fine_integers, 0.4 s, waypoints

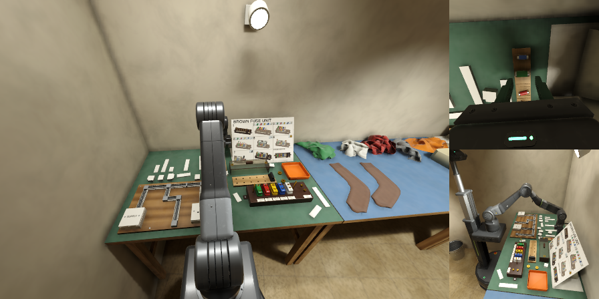R 734 -49 58, 0 0 -100, 6 -100 0, 47. Base. Camera -80 -6 704, 79 -6 -61, -7 -100 0
73439,-4932,5833,31369,1020,57,4664,0,0,0

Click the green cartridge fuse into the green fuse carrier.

73928,-4620,3257,31436,209,46,4664,3,11,2
